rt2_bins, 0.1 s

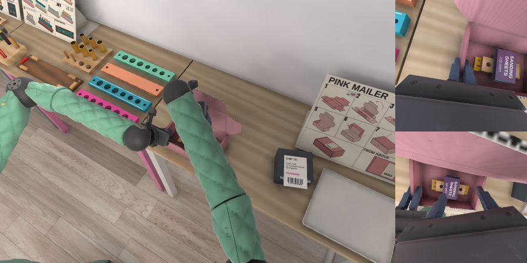R 863 -55 152, 24 -9 -97, 57 -79 22, 71. L 805 65 52, 63 12 -76, 18 -98 -1, 9. Base. Camera 502 -427 959, 36 37 -86, 64 -76 -7

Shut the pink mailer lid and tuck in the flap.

0 127 125 136 119 117 152 91 128 128 128 128 128 128 240 128 128 128
